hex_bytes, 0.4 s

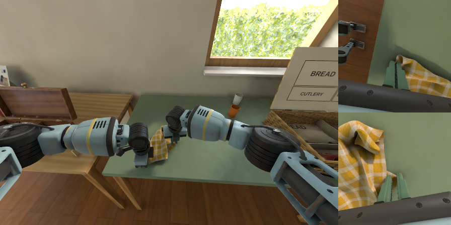R 28 522 389, -1 99 11, 99 -1 12, 12. L -112 527 266, -1 100 1, -2 -1 100, 2. Base. Head 3 39. Camera 541, 0 63 78, 100 0 0

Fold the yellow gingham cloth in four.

7FB8307D7934829800B9D800800800800800800F2F800800800800800
